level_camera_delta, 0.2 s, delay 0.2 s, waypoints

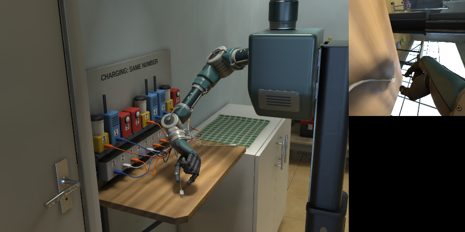R 12 575 1144, -33 65 -68, 90 0 -43, 14, tips 15 27 124, 16 67 125, 7 43 74, -10 40 66, -22 39 60. Base. Camera 625, -1 29 96, 100 3 0

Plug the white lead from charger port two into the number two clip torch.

R500508502501500500499t500500500i500500500r500500499l500499499 B500500500
